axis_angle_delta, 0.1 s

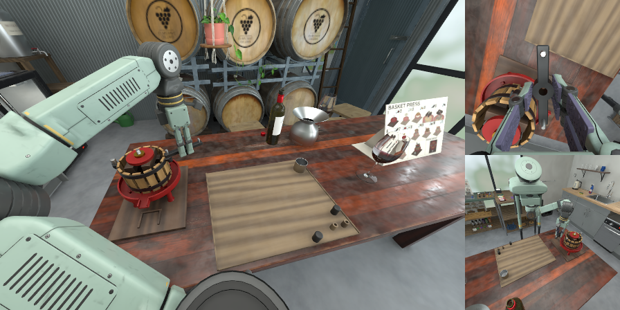R 649 160 246, 0 -1 -100, -83 -56 0, 30. Base. Head 0 40. Camera 241 0 553, 77 0 -64, 0 -100 0

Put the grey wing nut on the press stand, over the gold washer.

position: -0.6 5.9 1.4; rotation: 0.14 0.00 0.99 3.5; gripper: 1.9
base: 0.0 0.0 0.0
